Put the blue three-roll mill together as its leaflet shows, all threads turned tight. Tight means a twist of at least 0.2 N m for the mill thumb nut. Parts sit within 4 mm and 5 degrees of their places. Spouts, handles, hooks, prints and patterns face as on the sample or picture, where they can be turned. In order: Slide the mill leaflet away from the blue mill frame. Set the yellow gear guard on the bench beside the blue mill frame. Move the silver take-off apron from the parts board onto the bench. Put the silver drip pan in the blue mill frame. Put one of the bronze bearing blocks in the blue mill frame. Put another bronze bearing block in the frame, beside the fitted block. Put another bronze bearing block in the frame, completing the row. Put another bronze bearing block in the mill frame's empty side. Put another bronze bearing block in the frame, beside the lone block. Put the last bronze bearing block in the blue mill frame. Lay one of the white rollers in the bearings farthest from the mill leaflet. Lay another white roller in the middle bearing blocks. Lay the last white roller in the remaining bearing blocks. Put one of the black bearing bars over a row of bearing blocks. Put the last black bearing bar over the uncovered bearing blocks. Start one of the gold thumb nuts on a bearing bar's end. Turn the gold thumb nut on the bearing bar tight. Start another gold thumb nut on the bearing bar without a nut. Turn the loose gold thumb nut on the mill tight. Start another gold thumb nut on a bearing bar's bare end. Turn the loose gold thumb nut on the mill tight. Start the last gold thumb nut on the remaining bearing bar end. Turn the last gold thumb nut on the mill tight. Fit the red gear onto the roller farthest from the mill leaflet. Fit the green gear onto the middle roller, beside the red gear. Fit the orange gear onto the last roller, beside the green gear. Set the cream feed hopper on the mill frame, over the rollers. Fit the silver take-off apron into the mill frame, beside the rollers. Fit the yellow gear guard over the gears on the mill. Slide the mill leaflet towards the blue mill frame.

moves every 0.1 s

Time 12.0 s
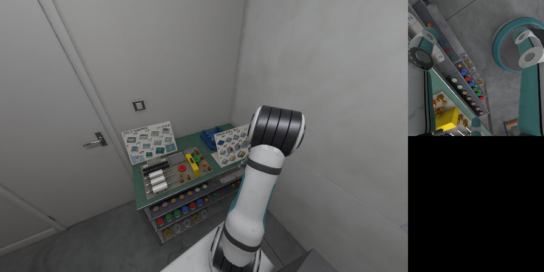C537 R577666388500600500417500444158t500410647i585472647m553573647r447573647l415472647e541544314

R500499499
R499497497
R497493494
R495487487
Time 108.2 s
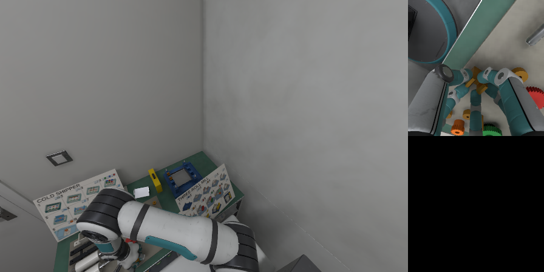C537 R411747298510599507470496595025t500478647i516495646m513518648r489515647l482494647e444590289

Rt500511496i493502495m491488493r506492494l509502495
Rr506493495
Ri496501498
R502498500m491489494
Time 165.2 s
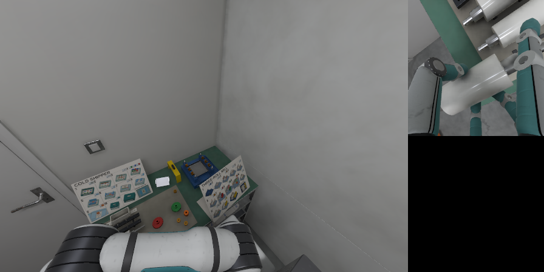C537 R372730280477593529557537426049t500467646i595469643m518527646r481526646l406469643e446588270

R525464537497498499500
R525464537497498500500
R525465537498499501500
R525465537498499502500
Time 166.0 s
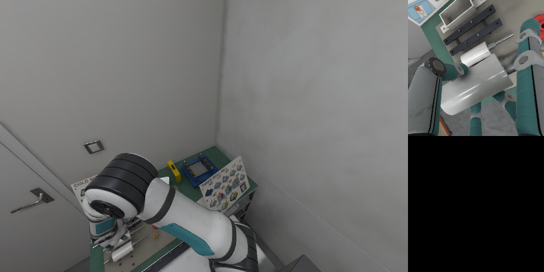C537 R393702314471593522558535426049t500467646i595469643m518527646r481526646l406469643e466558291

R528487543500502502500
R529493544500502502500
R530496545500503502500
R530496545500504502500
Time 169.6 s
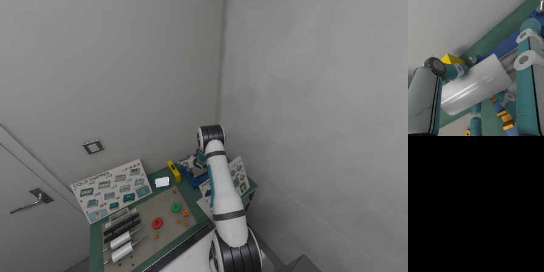C537 R471714443454565560531576442049t500467646i596469643m518527646r481526646l406469643e510584356

R525517538512499499500
R521516532511499500500
R515514522508500500500
R509509512
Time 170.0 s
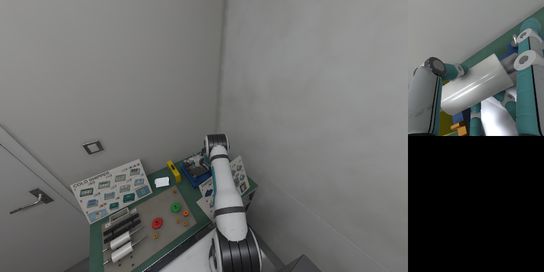C537 R480721457453556568532583454049t500467646i596469643m518527646r481526646l406469643e516600363

R503503504502500500500t499526487m499480492
R500499500
R499498498501500500500
hold
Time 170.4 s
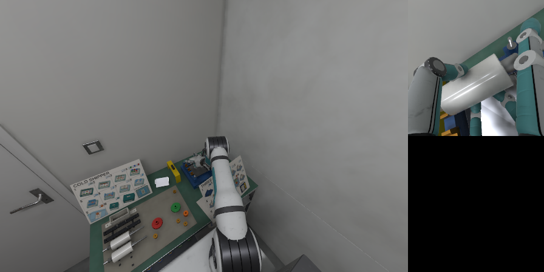C537 R481724460453554570532584456049t500467646i596469643m519527646r481526646l406469643e516602364

hold
hold
hold
R499496497
hold
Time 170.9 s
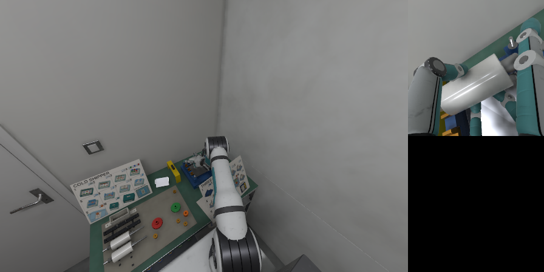C537 R481724460453554570532584456049t500467646i596469643m519527646r481526646l406469643e516602364

hold
hold
R501499498
R501501498
R501503497
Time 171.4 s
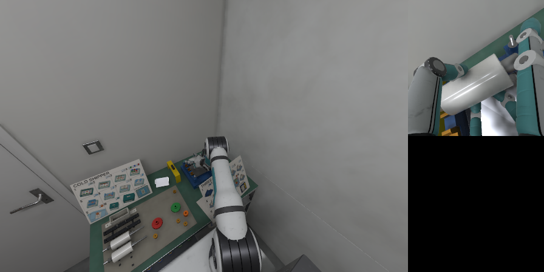C537 R481725459453555570532584456049t500467646i596469643m519527646r481526646l406469643e516603364

R501505497
R500508498500501500500
R500509498t499526488m500480493r504475489
R500507498
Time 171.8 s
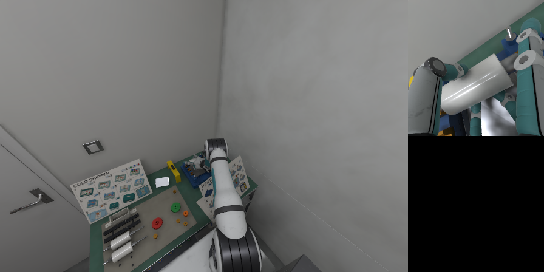C537 R481729459454555570532584455049t500467646i596469643m519527646r481526646l406469643e515606364

R501505498501500500500
R501503499
R500500499
hold
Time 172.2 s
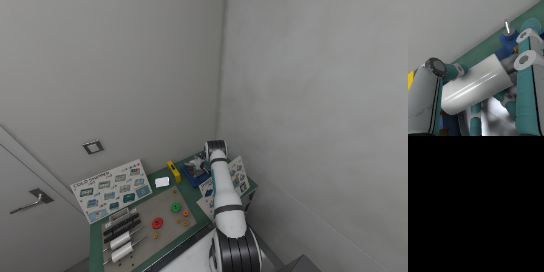C537 R481732459454554570532584456049t500467647i596469643m519527646r481526646l406469643e515609365

hold
hold
R500499499t499514494i502500499m498492497r505488495
Rt500501500i501500500m500499500r500499500
Rt500499500m501500500r499500500
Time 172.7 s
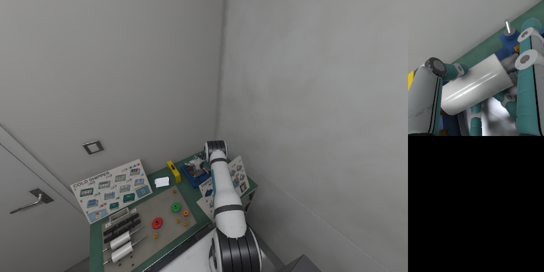C537 R481732460454554570532584456051t500467647i596469642m518528646r481527646l406469643e515609365

Rm501500500r499500500
Rt500499500
Rt500499500m502500500r499500500l499500499
Rt500495500i501499499m504502500r497502500l498499499
Rm504503499r496503499
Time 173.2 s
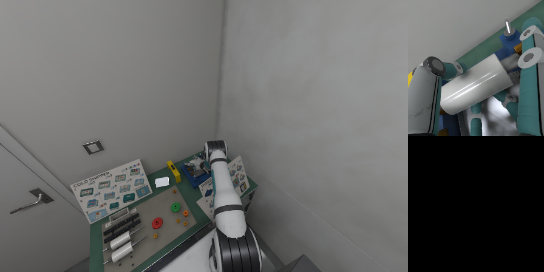C537 R481732460454554570532584456056t500464647i596469642m520530646r479529647l406469643e515609365

Rt500497499
Ri507498496m501501500r499501500l493498496
R501498497i511497492l492498494
R503496495i511497492l492498494
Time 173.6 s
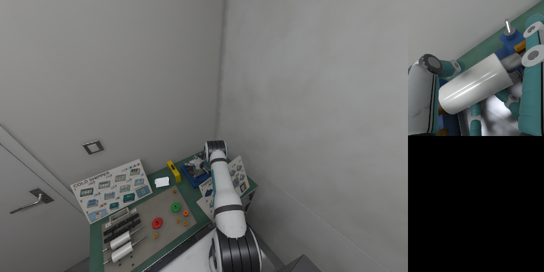C537 R481732459454554570532584456062t500461646i602467638m523532646r477531646l400467640e515609365

R504492491499500500500i509497492r500501500l488496490
R504486484498500501500i507498494l490497491
R500479476495500502500
R492473470491499502500
